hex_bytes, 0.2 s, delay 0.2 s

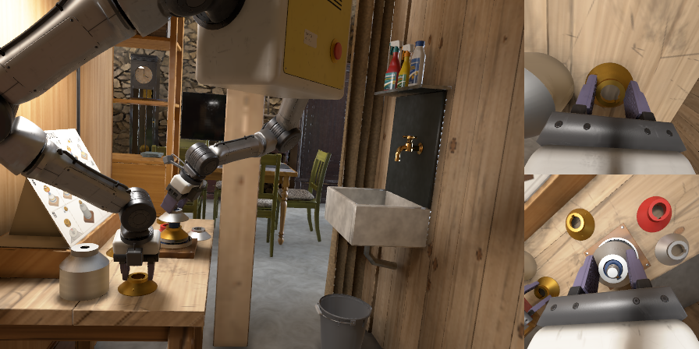R -247 265 1078, -50 85 18, 35 0 94, 44. L -263 366 824, -6 94 34, 99 0 17, 45. Base. Camera 404, 1 14 99, 100 -7 0

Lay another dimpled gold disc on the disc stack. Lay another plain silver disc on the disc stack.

7908048BC800800800A12800800800800800800A05800800800
